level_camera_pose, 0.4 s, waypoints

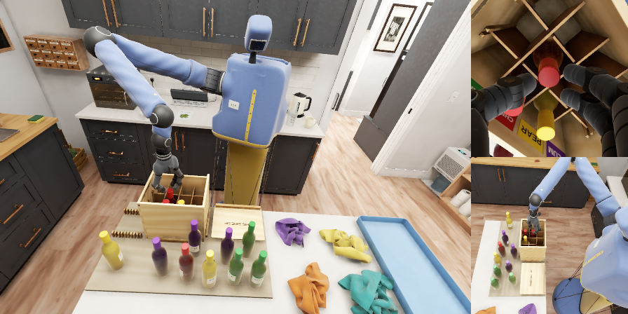R -245 738 725, 2 100 1, 70 -2 71, 29, tips 0 -27 176, 15 25 178, -15 24 178. Base. Camera 1016, 5 59 80, 100 -9 0
R439685431502600501570498571029t500500500i500500500m500500500 B500500500

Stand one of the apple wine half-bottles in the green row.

R448672428500600500566500575032t500499501i500502500m500503501
